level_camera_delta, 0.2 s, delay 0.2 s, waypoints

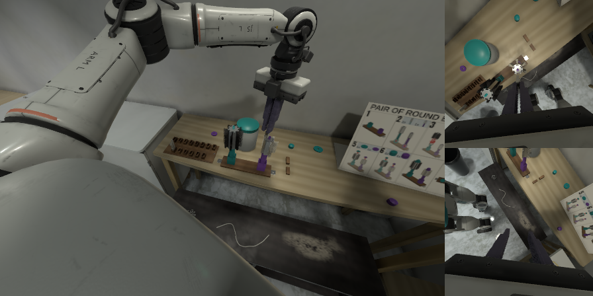R 436 249 52, -16 96 24, 84 0 55, 51. L 147 311 395, -1 100 0, 71 0 -71, 6. Base. Head 38 46. Camera 577, 0 72 70, 100 0 0

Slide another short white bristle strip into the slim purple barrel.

R499500500500500500500 L501513500500501499494 B500500500 E499500
